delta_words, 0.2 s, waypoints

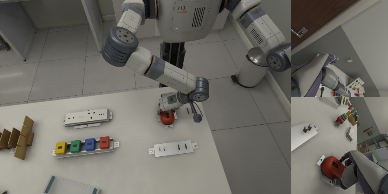R 64 740 401, -2 98 21, -100 0 -9, 37, tips 15 12 124, 15 83 126, 7 45 63, -10 43 56, -22 42 50. L 378 287 285, -97 -2 -25, -23 -39 89, 96, tips 15 12 123, 21 -106 124, 4 -106 125, -13 -107 122, -28 -104 102. Camera 768, -4 84 55, 100 5 0

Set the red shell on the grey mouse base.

R right 0 close 15t502509500i500491499m500500500r500500500l500500500 L right 0
